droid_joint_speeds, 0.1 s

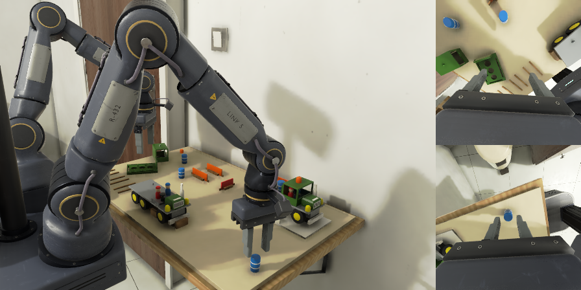R joints 25 15 -10 111 -20 44 -97, 344 -426 73, 0 0 -100, -97 26 0, 36. L joints -16 23 -4 107 -21 56 -27, 425 164 133, 0 0 -100, -78 -62 0, 94. Torso joints 434. Base. Camera -162 -840 531, 64 69 -33, 74 -67 2

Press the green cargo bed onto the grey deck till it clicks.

[0.00, 0.00, 0.00, 0.01, 0.00, 0.00, 0.00, 0.68, 0.33, 0.26, -0.33, -0.06, 0.07, -0.42, 0.46, 0.14, 0.001, 0.000, 0.000, 0.00]
